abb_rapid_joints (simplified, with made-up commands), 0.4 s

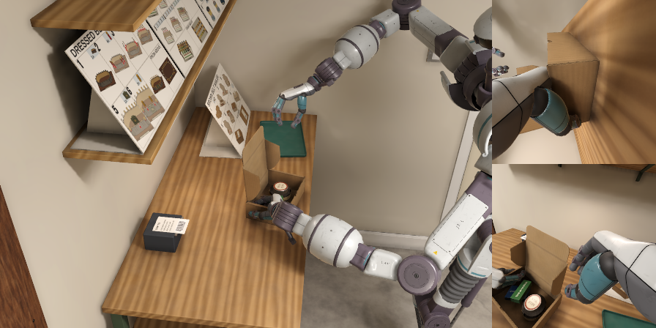R joints 125 73 -134 120 45 -26 81, 641 -293 1112, 19 38 -90, 98 -1 20, 32, tips 21 32 153, 30 84 155, 6 84 154. L joints 38 22 -39 84 -99 43 59, 754 -33 880, 77 -36 -52, 40 92 -4, 3, tips 21 -42 153, 29 -65 154, 6 -66 155. Torso joints 563. Base. Camera 699 1495 2149, 5 -82 -57, -100 -5 0
T_ROB_R: MoveAbsJ [125.4,73.0,-134.2,119.8,45.2,-26.0,81.4], v10, fine, tool0;
T_ROB_R: g_MoveTo 31.6;
T_ROB_R: Set_thumb [21.3,32.2,153.4];
T_ROB_R: Set_index [30.0,83.9,154.5];
T_ROB_R: Set_middle [5.7,84.4,154.2];
T_ROB_L: MoveAbsJ [37.7,21.8,-38.6,83.7,-98.6,43.3,59.4], v10, fine, tool0;
T_ROB_L: g_MoveTo 3.3;
T_ROB_L: Set_thumb [20.8,-41.8,152.9];
T_ROB_L: Set_index [28.8,-65.4,154.1];
T_ROB_L: Set_middle [6.1,-65.5,154.7];
Set_torso [563.2];
Set_base [0.0,0.0,0.0];

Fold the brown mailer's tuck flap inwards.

T_ROB_R: MoveAbsJ [121.3,61.2,-121.4,117.6,54.2,-52.8,84.5], v150, fine, tool0;
T_ROB_R: g_MoveTo 31.9;
T_ROB_R: Set_thumb [21.2,31.8,153.2];
T_ROB_R: Set_index [29.5,84.0,154.5];
T_ROB_R: Set_middle [5.8,84.6,154.3];
T_ROB_L: MoveAbsJ [37.2,21.5,-38.0,83.2,-97.0,42.8,56.4], v20, fine, tool0;
T_ROB_L: g_MoveTo 0.0;
T_ROB_L: Set_thumb [25.0,-70.2,142.4];
T_ROB_L: Set_index [28.8,-48.5,146.1];
T_ROB_L: Set_middle [6.9,-54.5,149.6];
Set_torso [562.0];
Set_base [-0.1,-0.1,0.0];
